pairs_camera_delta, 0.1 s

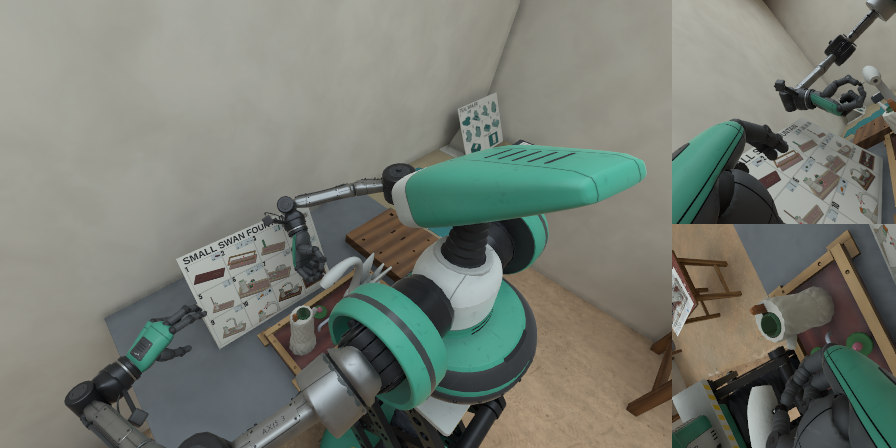R -33 135 877, 78 47 -41, -35 88 33, 1, tips 18 34 107, 19 57 107, 6 44 67, -10 41 60, -21 39 54. L -344 258 778, 38 5 92, -36 93 10, 83, tips 15 2 125, 24 -96 126, 7 -96 125, -10 -41 66, -22 -39 59. Base. Camera 889, 4 -74 -67

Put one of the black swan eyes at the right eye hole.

R: position x=+3 y=+2 z=-1 rotation rx=+0.0 ry=-0.1 rz=+0.0 grip=-1 thumb thumb_x=+0 thumb_y=+2 thumb_z=-1 index index_x=+0 index_y=-2 index_z=-1 middle middle_x=+0 middle_y=+0 middle_z=-1 ring ring_x=+0 ring_y=+0 ring_z=+0 little little_x=+0 little_y=+1 little_z=-1 | L: position x=+0 y=-1 z=+0 rotation rx=+0.1 ry=-0.1 rz=+0.0 grip=+1 thumb thumb_x=+0 thumb_y=+0 thumb_z=+0 index index_x=+0 index_y=+0 index_z=+0 middle middle_x=+0 middle_y=+0 middle_z=+0 ring ring_x=+0 ring_y=+0 ring_z=+0 little little_x=+0 little_y=+0 little_z=+0 | base forward=+0 left=+0 turn_left=+0.0
